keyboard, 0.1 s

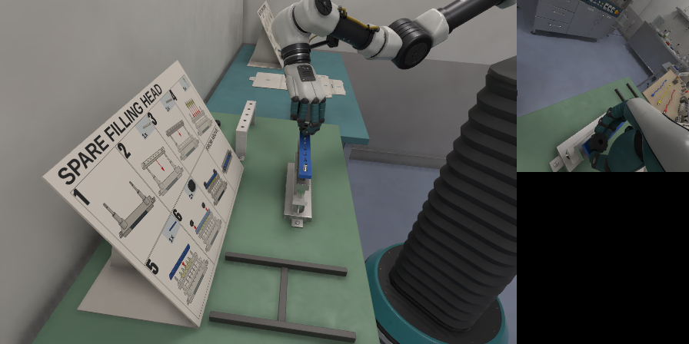R 130 334 651, -1 100 0, 35 0 -94, 24, tips 15 25 124, 24 65 125, 6 64 125, -10 40 65, -21 39 59. Base. Camera 470, 3 59 81, 100 -6 0

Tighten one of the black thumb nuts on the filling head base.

> e9 x16 thumb 0 -1 1
